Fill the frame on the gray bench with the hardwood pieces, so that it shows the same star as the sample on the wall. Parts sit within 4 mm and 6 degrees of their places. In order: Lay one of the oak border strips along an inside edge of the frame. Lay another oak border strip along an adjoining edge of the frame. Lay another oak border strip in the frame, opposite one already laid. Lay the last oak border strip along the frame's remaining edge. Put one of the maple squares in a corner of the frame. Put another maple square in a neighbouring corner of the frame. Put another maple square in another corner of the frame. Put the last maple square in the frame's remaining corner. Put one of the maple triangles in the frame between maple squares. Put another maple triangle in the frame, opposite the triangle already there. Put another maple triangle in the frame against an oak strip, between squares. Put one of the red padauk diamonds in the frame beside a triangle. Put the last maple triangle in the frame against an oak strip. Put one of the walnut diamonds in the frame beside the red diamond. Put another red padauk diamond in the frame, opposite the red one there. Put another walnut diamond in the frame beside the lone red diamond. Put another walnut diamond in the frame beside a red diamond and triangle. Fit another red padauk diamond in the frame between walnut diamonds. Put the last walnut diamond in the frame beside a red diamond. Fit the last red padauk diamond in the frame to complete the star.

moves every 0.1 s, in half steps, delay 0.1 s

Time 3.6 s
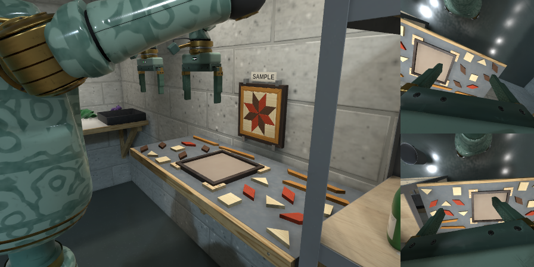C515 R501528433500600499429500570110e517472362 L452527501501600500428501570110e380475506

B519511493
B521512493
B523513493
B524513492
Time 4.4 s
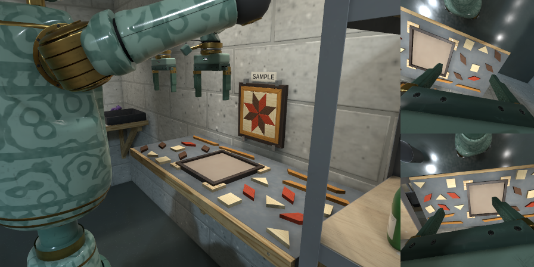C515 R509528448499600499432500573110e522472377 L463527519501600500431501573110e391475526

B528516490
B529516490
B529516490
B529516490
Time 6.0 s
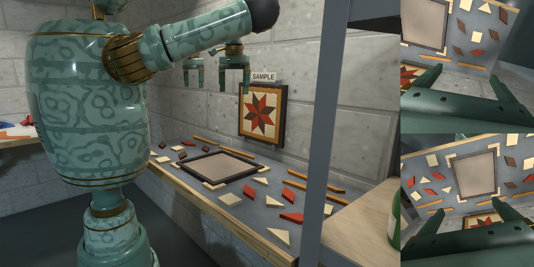C515 R530528483499600499440500580110e536472411 L492527558501600500439501580110e421475573

B514508495
B512507496
B510506497
B508504497
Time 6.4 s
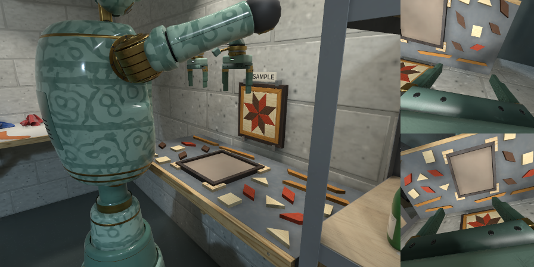C515 R533528488499600499441500581110e538472416 L496527564501600500441501580110e425475580

B506503498
hold
hold
R498498498
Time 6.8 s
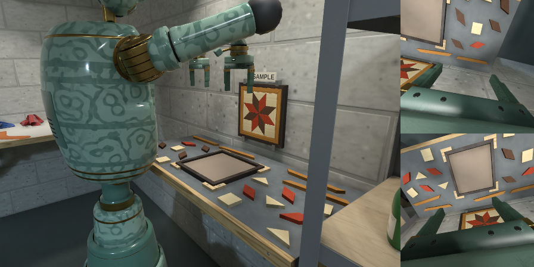C515 R535528490499600499442500581110e539472418 L498527566501600500441501581110e427475582

hold
hold
R506508497500508500460 L500508502500508500460
R515518492500518500460 L499518506500518500460
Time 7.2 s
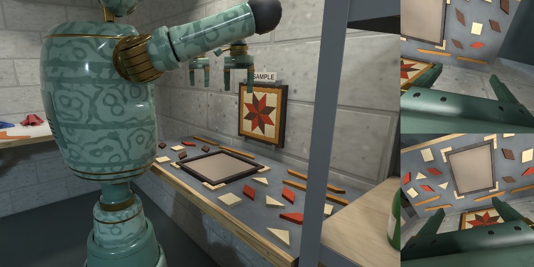C515 R535528490499600499442500581110e539472418 L498527566501600500441501581110e427475582

R538542481500534500460 L498540514500532500460
R559564470500550500461 L501562522500546500461
R574582464500558500500 L502582528500556500500
R582588461500560500500 L502588532500558500500
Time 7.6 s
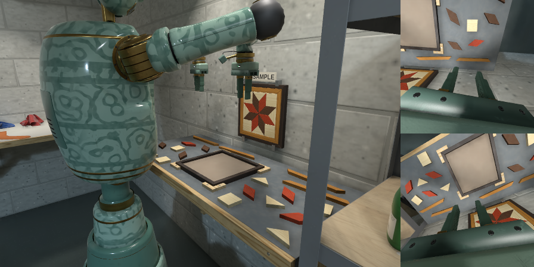C515 R542536486499600499462500592031e541478414 L498535569501600500460500592031e427482584

R583590459500560500500 L500592534500558500500
R583592459500562498500 L500592534500558498500
R584592461500562498500 L500592532502558498500
R584592461502560498500 L500592532502558498500
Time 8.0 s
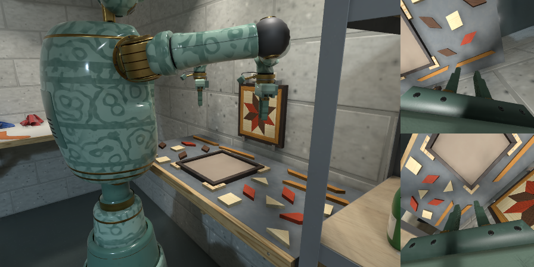C515 R559555478498600499504501600031e542489409 L498554576500600499501501600031e427497586

R584592461502560498500 L500592532502558500500
R583592459500560498500 L500592534500558500500
R584596461500562498500 L500594534500560498500
R582598463500560498500 L500598532502558498500
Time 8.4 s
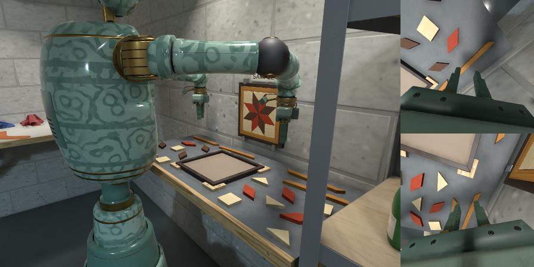C515 R576574470498600499546501589031e543500410 L499573583500600500541500591031e427510585

R574594466502558498500 L500594528502556498500
R561582472502552498500 L501584524502550498500
R538558481502536498500 L502558516502534500500
R517532494499518496500 L503530506502518500500
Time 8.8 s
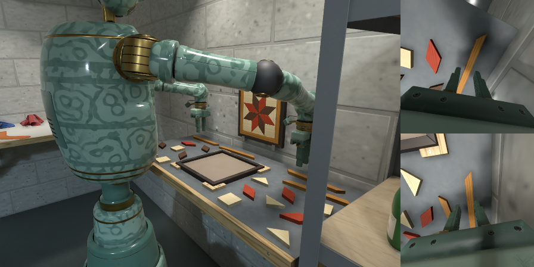C515 R592594462498600500578502562031e541513418 L498593589500600499574500568031e428522581

R506510499499506496500 L500510502
R502502500500502498500 L500502500500502498500
hold
hold
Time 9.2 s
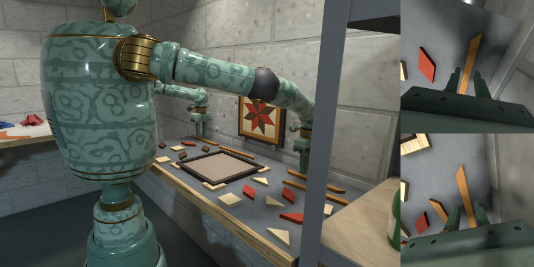C515 R594598461499600499583501555031e541516421 L499597590500600500579500561031e430524579

hold
hold
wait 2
R498504500
R496512501
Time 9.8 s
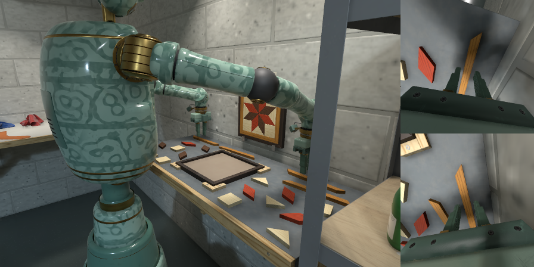C515 R594598461500600499583501555031e541516421 L499597590500600500579500561031e429524579

R496518501
R498518500
R500514498
R500510498
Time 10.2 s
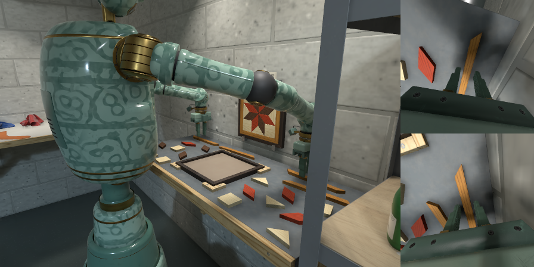C515 R594602462499600499583501555031e540518423 L499597590500600500579500561031e429524579

R500506500
R500504500
hold
hold
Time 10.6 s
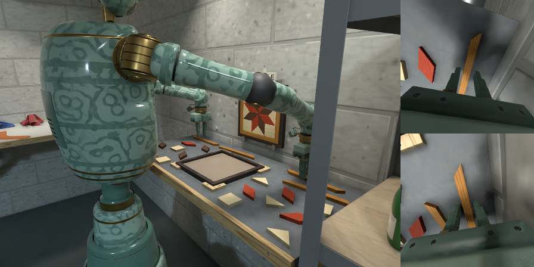C515 R594603461500600499583501555031e540519424 L499597590500600500579500561031e429524579

R498500500500500500485
hold
hold
hold
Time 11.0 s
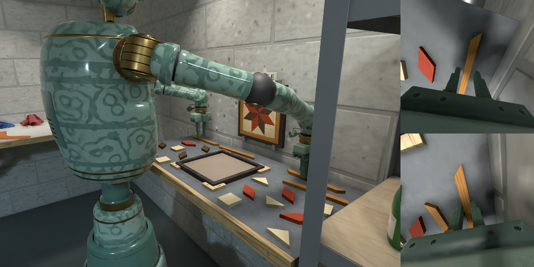C515 R594603461500600499583501555019e539519424 L499597590500600500579500561031e429524579

R500496498
R498488498
R498476500
R496464502
R489454507
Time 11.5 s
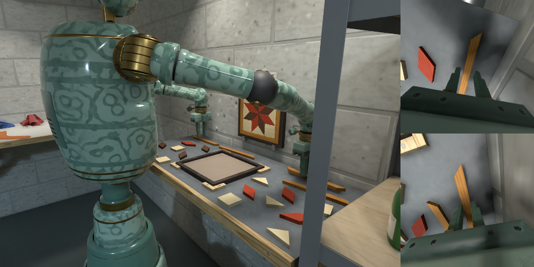C515 R594600462500600499583501555019e540518422 L499597590500600500579500561031e430524579

R467458524
R447468543
R427482558500498500500
R416494567
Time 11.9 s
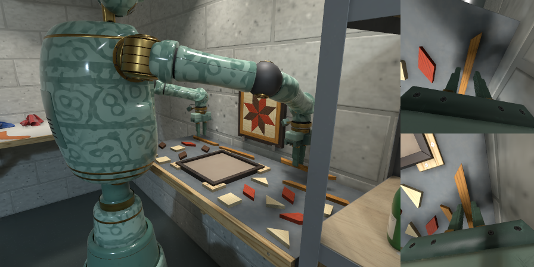C515 R586593468500600499583500555019e542512417 L499597590500600500579500561031e430524579

R412498572
R410500572
R410498572500498502500
R410498572
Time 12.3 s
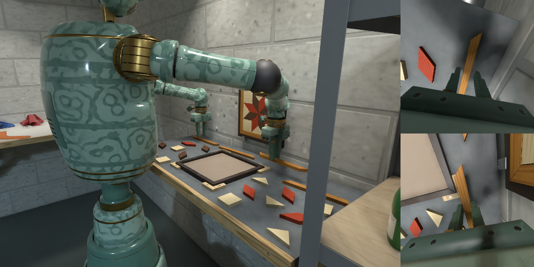C515 R568593483500600499583500556019e542511420 L499597590500600500579500561031e430524579

R410498572
R410500572
R410504570502498500500
R412506570
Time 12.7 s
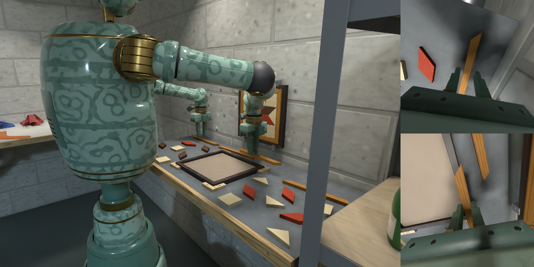C515 R550593498500600499582501557019e541512430 L499597590500600500579500561031e430524579

R423510562500498502500
R436514551500498502500
R460514531
R480510515
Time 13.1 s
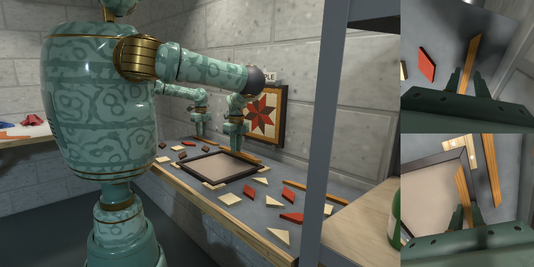C515 R535595510499600499581501558019e537515441 L499597590500600500579500561031e430524579

hold
R498500500
hold
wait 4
R498502500 L498506502
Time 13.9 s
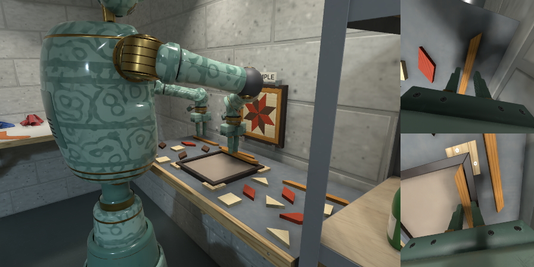C515 R533596511499600500581501558019e536516443 L499597590500600500579500561031e429524579

R498506500498500498500 L499512504
R498508498
R498506498 L500504500
R498506498 L500506498
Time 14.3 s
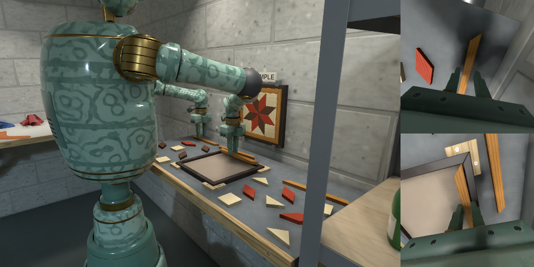C515 R533598511500600499581501558019e536516444 L499599591500600500579500561031e430525578

R500508500 L500512498
R500512500 L500514500
R500512500 L500512500
R502508502
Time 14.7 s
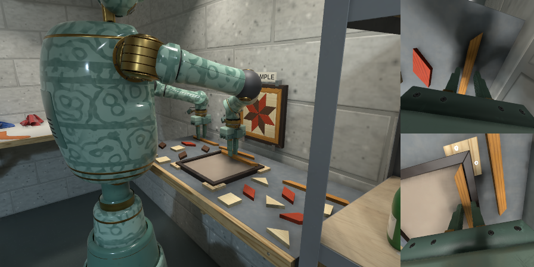C515 R533600511500600499581501558019e535518444 L499602591500600500579500561031e431526578

R504504501 L500502498
R502500502 L500502500
R500498500500500500504 L498502500502500500485
R500498500
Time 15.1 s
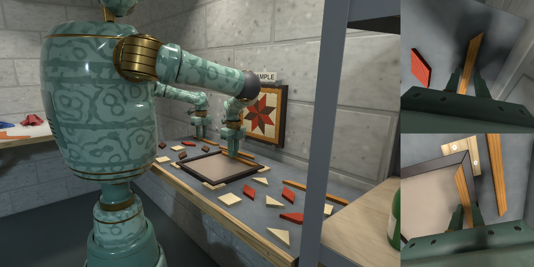C515 R534601511500600499581501558019e535518445 L499603590500600500579500561031e431527577

L498498500500500500500
hold
hold
R500492500 L500488498
